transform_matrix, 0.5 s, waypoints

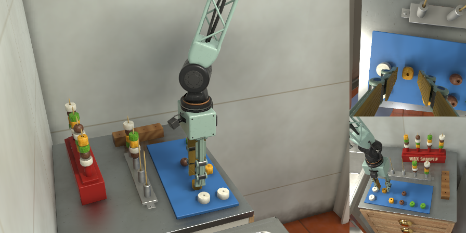R 340 590 963, 0 0 -100, 100 -3 0, 51. Camera -581 931 1689, 85 -25 -47, -30 -95 -3
matrix: 0.029 1.000 -0.003 0.340 1.000 -0.029 -0.002 0.590 -0.002 -0.003 -1.000 0.963; gripper: 0.051

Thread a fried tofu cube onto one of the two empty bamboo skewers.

matrix: 0.029 1.000 -0.003 0.339 1.000 -0.029 -0.001 0.590 -0.001 -0.003 -1.000 0.934
